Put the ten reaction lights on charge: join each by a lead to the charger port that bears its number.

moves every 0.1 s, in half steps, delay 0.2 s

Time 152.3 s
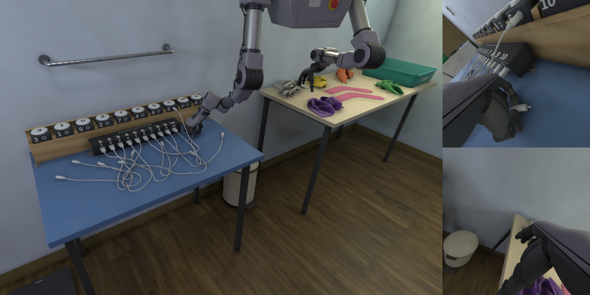C531 R626619616500600500462500592096t515488623i526605624m505606625r484606622l460602603e647553517 L471669556506600500596494527000t514463607i522444609m505456569r489460561l473462556e532575506

L504422503500470500500
L508422516500464500500m500500497r500499497l500499498
L516426528499462498500
L524442546499460498500i499517488m500500497r500499498l500499498
L531454559499460498500
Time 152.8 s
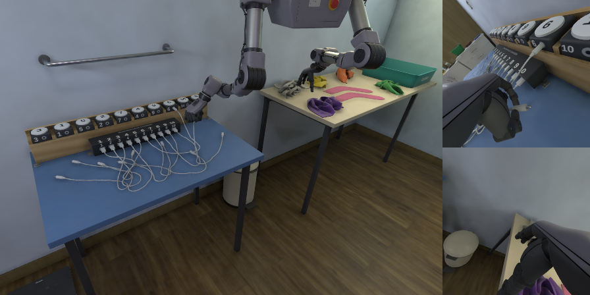C531 R626619616500600500462500592096t515488623i526605624m505606625r484606622l460602603e647553517 L473648559506600502585494552000t514463607i522445609m505456565r488459557l473461553e534574504

L536470569499460498500
L538480573499460498500m500499499r500498499l500499499
L536488574497462499500
L532494576497460499500
L522506578499460498500
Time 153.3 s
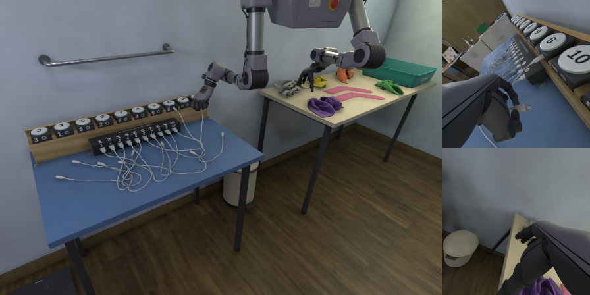C531 R626619616500600500462500592096t515488623i526605624m505606625r484606622l460602603e647553517 L482642575506600503564494577000t514463607i522445609m505455563r488457556l472460551e540580526

L510516575499464498500
L494516565499474498500
L485512552500484500500
L487506528
hold
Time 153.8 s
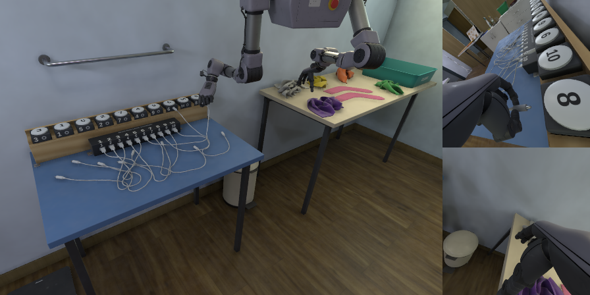C531 R626619616500600500462500592096t515488623i526605624m505606625r484606622l460602603e647553517 L483645593505600504540494591000t514463607i522445609m505455563r488457555l472460551e535580548

hold
hold
hold
hold
L500500500
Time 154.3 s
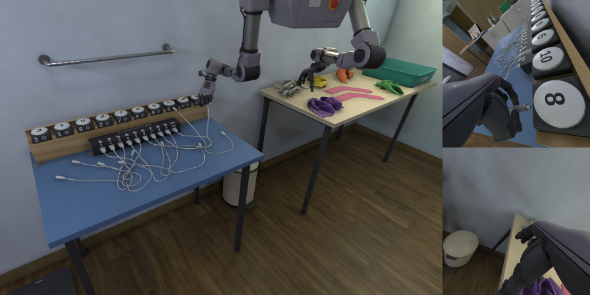C531 R626619616500600500462500592096t515488623i526605624m505606625r484606622l460602603e647553517 L483645594505600504540494591000t514463607i522445609m505455563r488457555l472460551e534580549

hold
hold
hold
L500500504504508503500
L502502508506516504500
L500502509505512502500
